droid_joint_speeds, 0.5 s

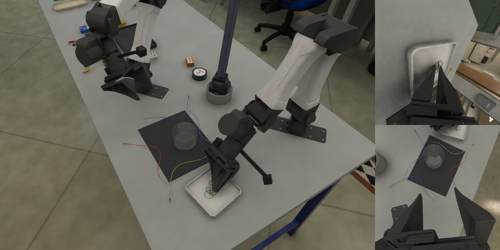R joints -6 -34 133 72 57 88, 225 -188 154, 19 53 -83, 98 -7 17, 75. L joints 38 2 149 -19 96 -85, 391 115 20, 64 -38 -67, 57 -34 75, 9. Camera 750 179 697, -61 -26 -75, -37 93 -1

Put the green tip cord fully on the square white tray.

[0.00, 0.00, 0.00, 0.00, 0.00, 0.00, 0.00, 0.00, -0.36, -0.08, 0.45, 0.00, 0.00, 0.16]
